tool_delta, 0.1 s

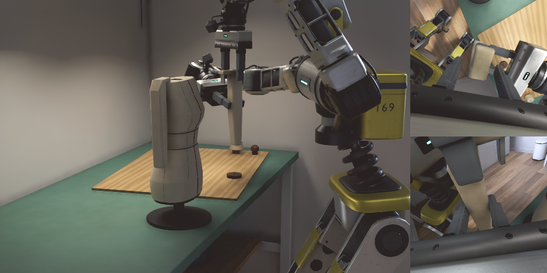R 79 244 1622, 52 31 -80, -84 2 -54, 33. L 74 167 1615, -1 100 -1, -54 0 84, 56. Base. Camera 524, 0 20 98, 100 0 0

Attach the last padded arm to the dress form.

R500500500500500500467 L500500500500500500460
